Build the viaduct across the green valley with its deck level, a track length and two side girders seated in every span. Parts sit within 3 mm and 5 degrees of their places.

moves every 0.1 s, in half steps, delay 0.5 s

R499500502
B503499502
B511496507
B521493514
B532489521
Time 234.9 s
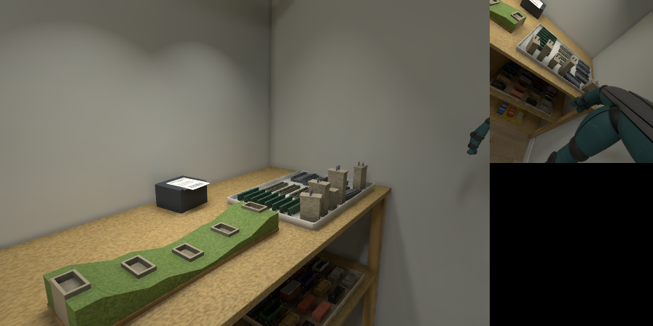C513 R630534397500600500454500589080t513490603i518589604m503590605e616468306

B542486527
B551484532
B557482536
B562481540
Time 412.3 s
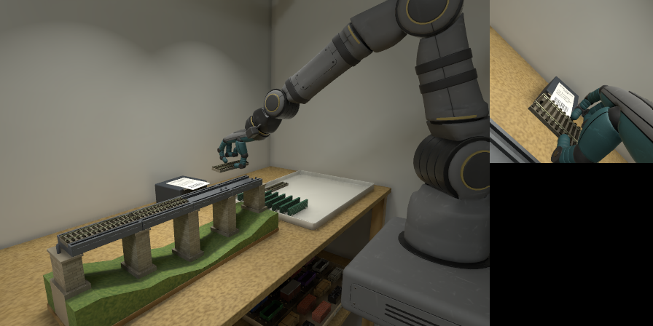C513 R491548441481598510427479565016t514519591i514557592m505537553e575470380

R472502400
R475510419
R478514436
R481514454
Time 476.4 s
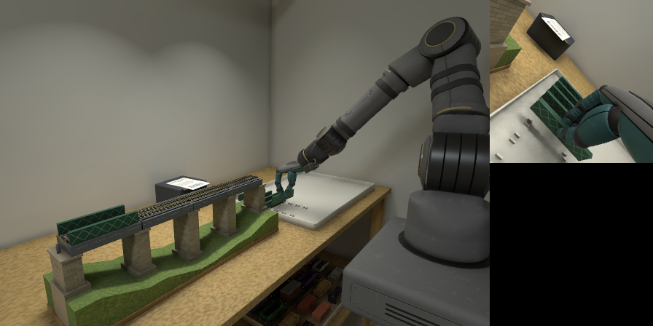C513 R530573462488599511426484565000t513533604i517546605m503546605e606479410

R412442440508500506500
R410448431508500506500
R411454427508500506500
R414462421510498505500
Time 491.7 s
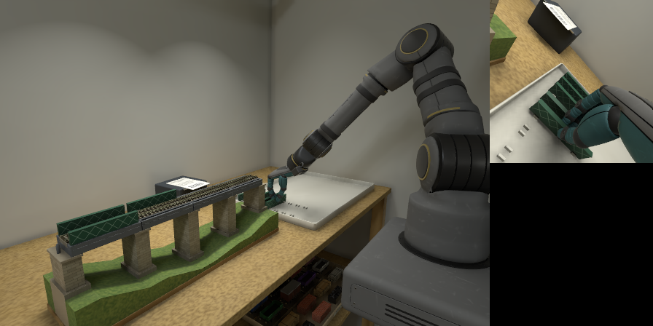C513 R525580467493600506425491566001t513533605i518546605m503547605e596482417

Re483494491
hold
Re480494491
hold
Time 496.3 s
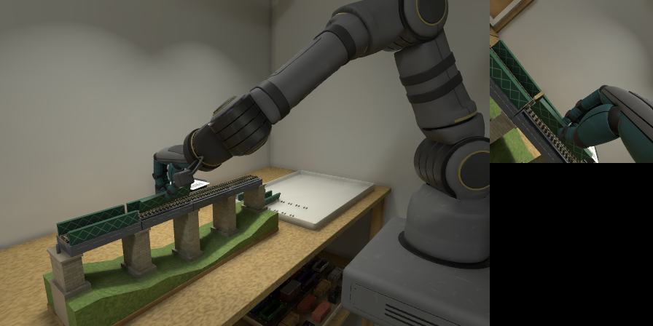C513 R466544377475590535429458556000t513534604i518546605m503546605e562474373

hold
hold
hold
hold
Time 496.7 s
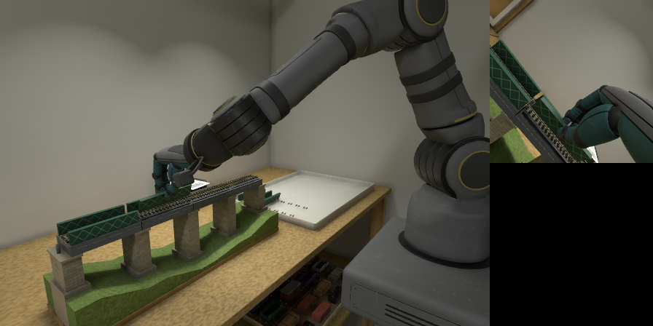C513 R466544377475590535429458556000t513534604i518547605m503546605e562474373

R501498504
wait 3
R501500501506494497500
R501502501510488493500
R501508501507488493500
R500510503
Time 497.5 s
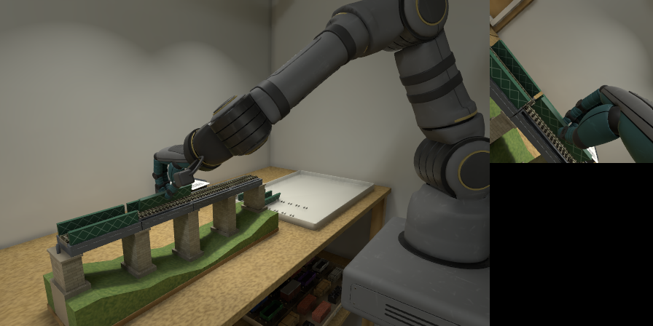C513 R466544377475590535429458556000t513534604i517547605m503546605e562474373

R500512503
R501508501
R504506499
R506502497499500499500
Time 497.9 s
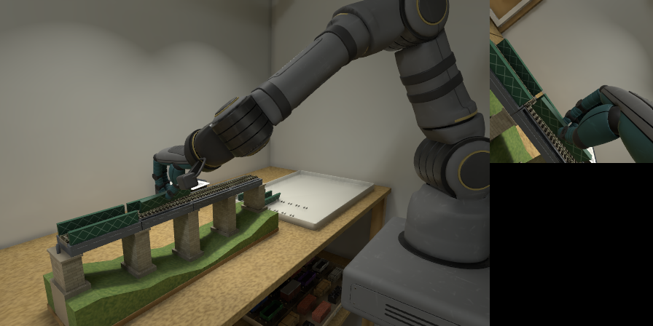C513 R466545377475589537425458551000t513534604i517547605m503546605e562474373

R501500499492502491500
R496498501485502484500
R491500505479502478500
R490500507475502477500
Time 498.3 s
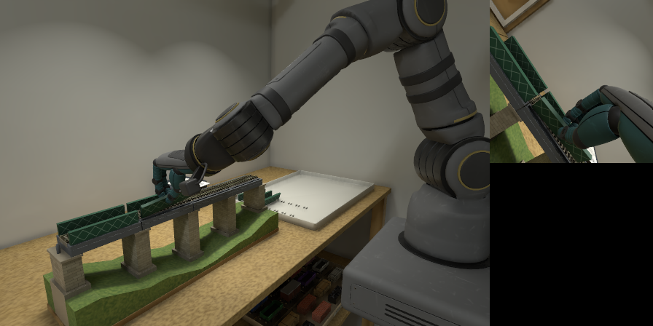C513 R466547377476590537424459550000t513534604i517547605m503546605e562475374

R490502510472502482500
R493502510472502488500
R497504511475500494500
R500504511480500497500
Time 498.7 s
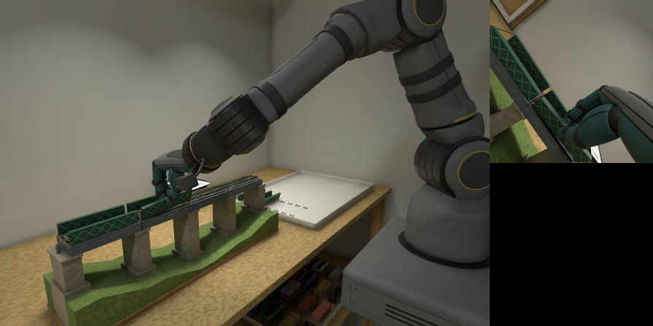C513 R466547377482593532422467553000t513534604i517547605m503546605e562475374

R500504508489500500500
R501502504
hold
hold
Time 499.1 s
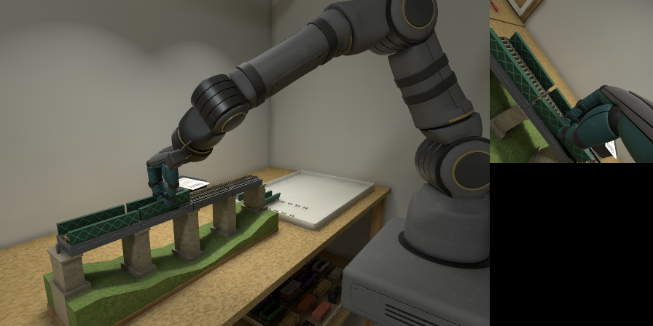C513 R465548377493598516420485558000t513534604i517547605m503546605e561475377

hold
Rt501506498i500496499m500498499
Rt500499500i500499500m500499500
Ri500501500m500501500
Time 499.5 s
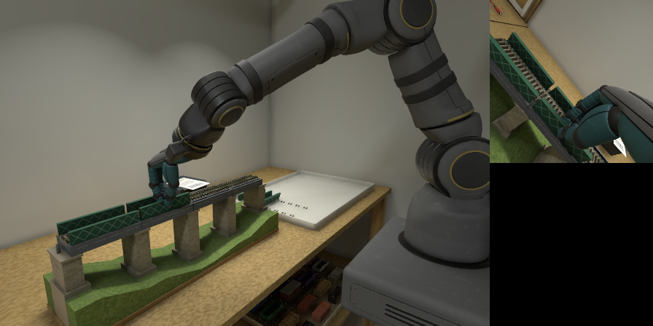C513 R465549378493599509420489559000t513534604i517547605m503546605e561475379

Rt500499500i500502500m500502500
Rt500499500i500503500m500503500
Rt500498500i500503500m500503500
Rt500495500i500504500m500504500
Ri500502500
hold
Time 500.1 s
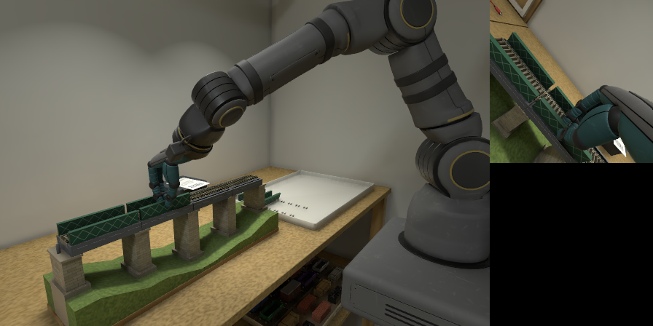C513 R465549378493599509420489559003t513532604i517548606m503546605e561475379

hold
hold
hold
hold
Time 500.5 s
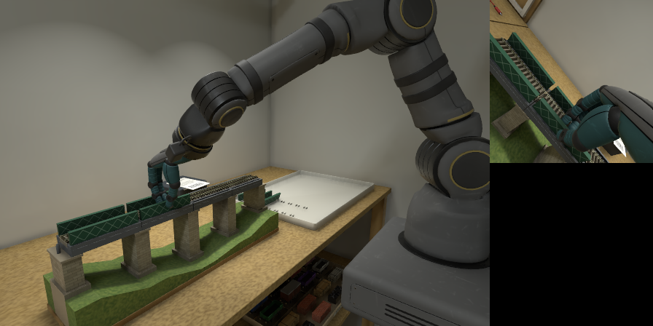C513 R465549378493599509420489559009t513529604i518551606m503550605e561475379

hold
R500490503
R500474503
R505458511
R515452524
R530456552499502501500
R547466579
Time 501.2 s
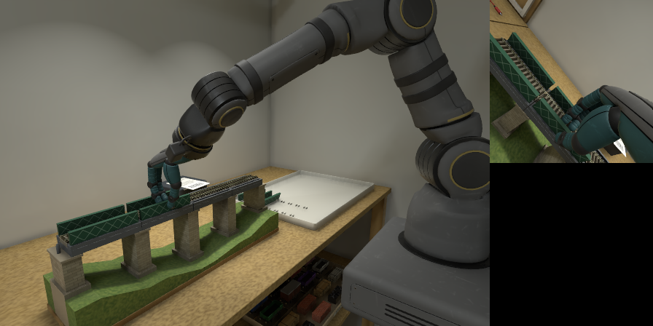C513 R465549378493599509420489559013t513526604i518552606m503552605e561475379

R561476602497502503500
R565486612498502504500
R568496615498504504500
R568506615497504503500
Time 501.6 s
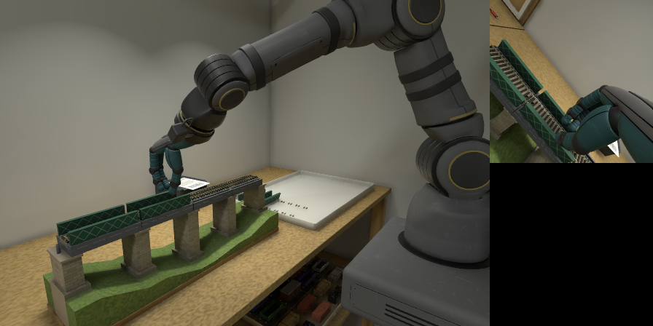C513 R466542381493599509420489559013t513526604i518552606m503552605e564473379

R568512615497504503500
R566518614498502504500
R566524614498502504500
R566528614498504504500
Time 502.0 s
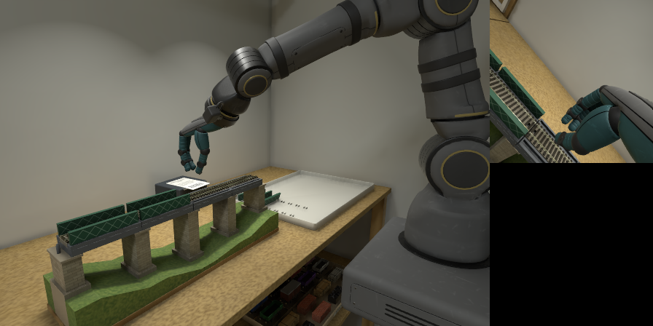C513 R477538398491599508421488560013t513526604i518552606m503552605e576469379

R564534608496504504500
R560536601
R555540596498502504500
R553542591500502503500
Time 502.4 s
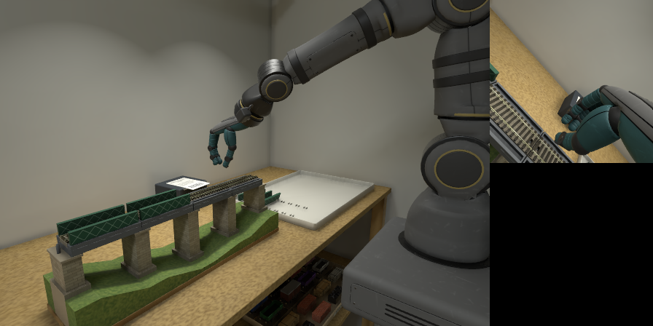C513 R489540419488599507422487561013t513526604i518552606m503552605e585468378

R550546588500502503500
R551552586500502503500
R551562589498502504500
R550568588
